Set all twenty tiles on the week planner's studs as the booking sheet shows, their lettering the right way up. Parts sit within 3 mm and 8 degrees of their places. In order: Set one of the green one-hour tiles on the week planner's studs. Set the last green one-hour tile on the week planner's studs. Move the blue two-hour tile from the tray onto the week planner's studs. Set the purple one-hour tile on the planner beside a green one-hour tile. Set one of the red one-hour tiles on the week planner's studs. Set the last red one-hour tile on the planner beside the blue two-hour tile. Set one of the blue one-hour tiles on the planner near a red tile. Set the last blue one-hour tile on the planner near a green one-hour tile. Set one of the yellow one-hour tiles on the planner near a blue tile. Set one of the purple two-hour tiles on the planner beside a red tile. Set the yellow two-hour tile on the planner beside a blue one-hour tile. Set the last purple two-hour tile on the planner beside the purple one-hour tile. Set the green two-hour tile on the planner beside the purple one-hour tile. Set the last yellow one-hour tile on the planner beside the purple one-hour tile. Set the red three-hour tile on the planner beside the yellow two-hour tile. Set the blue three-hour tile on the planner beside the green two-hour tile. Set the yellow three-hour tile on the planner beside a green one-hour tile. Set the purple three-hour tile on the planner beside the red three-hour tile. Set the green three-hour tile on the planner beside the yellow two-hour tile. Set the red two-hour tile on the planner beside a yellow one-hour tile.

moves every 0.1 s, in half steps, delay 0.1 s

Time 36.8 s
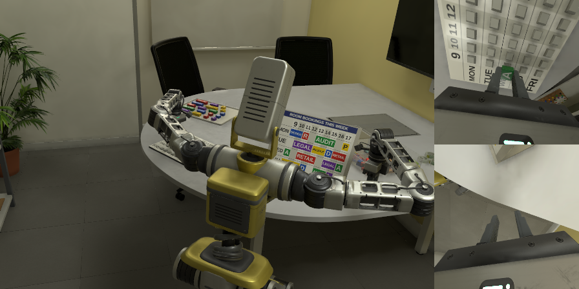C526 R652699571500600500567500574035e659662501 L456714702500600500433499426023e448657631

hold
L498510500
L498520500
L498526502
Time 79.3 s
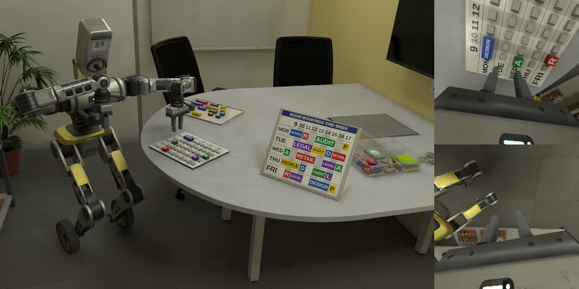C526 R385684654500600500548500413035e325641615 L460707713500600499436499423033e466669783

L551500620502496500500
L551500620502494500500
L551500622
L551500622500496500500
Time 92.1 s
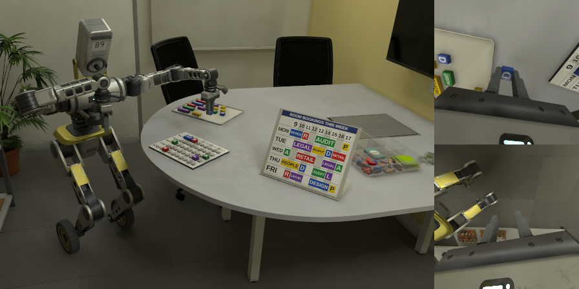C526 R385684654500600500548500413035e325641615 L495705760501600500441501419023e448666812

L451500378498504502500
L451502378500504502500
Re500500500 L453500378500506500500e550504424
L453500378
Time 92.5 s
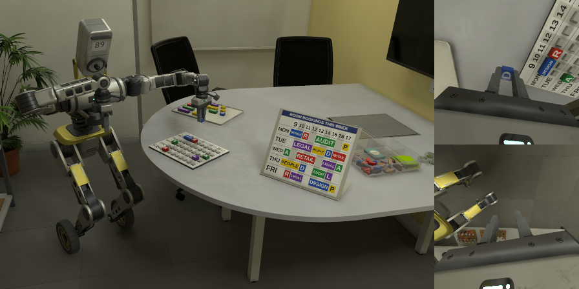C526 R385684655500600500548500413035e325641615 L484706733500600501438500421023e459668798

L453498378498504500500
L451502378498506502500
L451500378500506500500
L451500380500504500500
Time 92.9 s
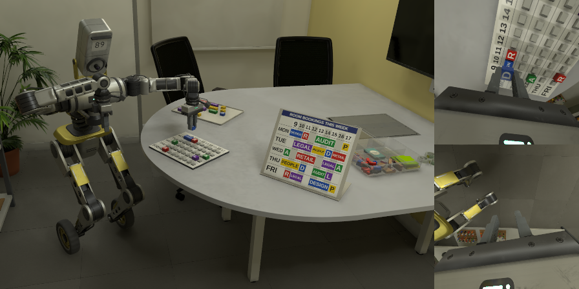C526 R385684655500600500548500413035e325641615 L475705710500600500436500423023e466668782

L453502380498504500500
L456508392498504500500
L464518414
L478528444500502500500
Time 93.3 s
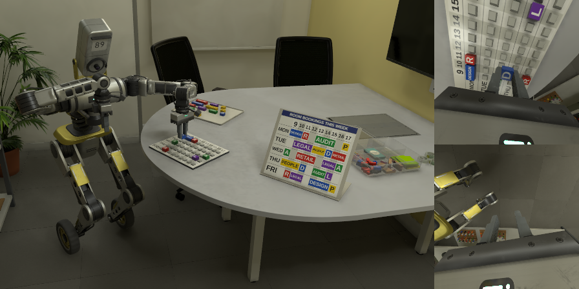C526 R385684654500600500548500413035e325641615 L465707684500600500434500425023e469670754

L490536474
L498534492
L500522500
L500510502
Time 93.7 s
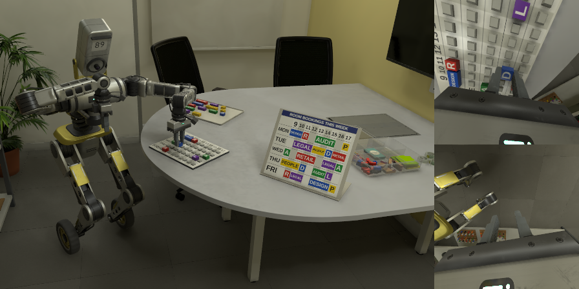C526 R385684655500600500549500413035e325641615 L463714680500600501433500425023e469672751

hold
hold
L502512500
L502522502498502500500
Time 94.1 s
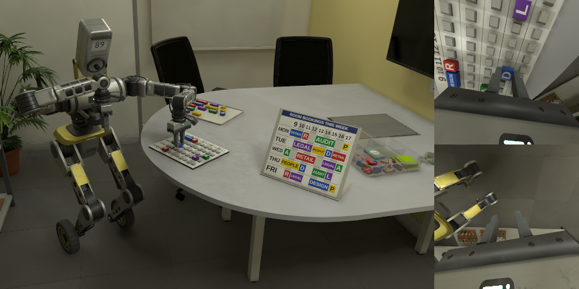C526 R385684654500600500548500413035e325641615 L463714680500600500433500426023e469672751

L502528502
L500526500
L500520500
L500514500
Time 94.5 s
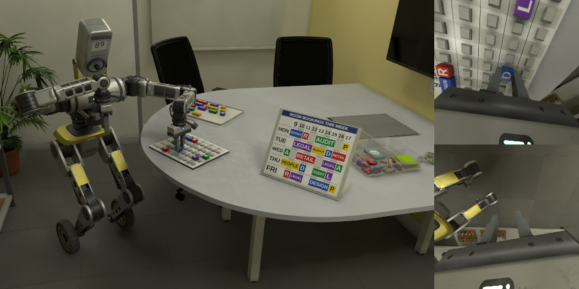C526 R385684654500600500548500413035e325641615 L464720681500600499433500426023e469675752

hold
hold
L500502502500500500510
hold
